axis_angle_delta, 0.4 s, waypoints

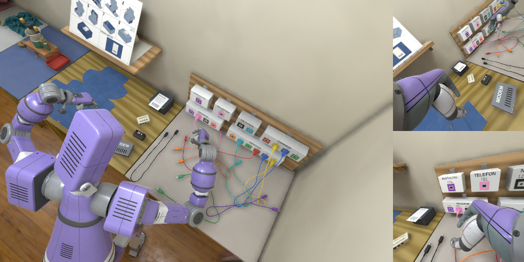R 538 -301 181, 20 64 -74, 96 -29 0, 16, tips 15 25 124, 15 69 125, 6 43 74, -10 40 66. L 459 219 263, 0 -1 -100, -82 57 -1, 15, tips 15 -25 124, 15 -68 125, 6 -43 75, -10 -40 67. Base. Camera -61 -382 1251, 51 5 -86, 27 -96 10

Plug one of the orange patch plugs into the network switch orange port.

right position: -2.8 -1.0 -2.5; rotation: -0.10 0.01 0.99 26.7; gripper: 1.7; thumb: 0.0 0.0 0.0; middle: 0.0 0.0 0.0; ring: 0.0 0.0 0.0
left position: 0.0 0.0 0.0; gripper: 1.6; thumb: 0.0 0.1 0.0; index: 0.1 0.0 0.0; middle: 0.0 0.0 0.0; ring: 0.0 0.0 0.0
base: 0.0 0.0 0.0
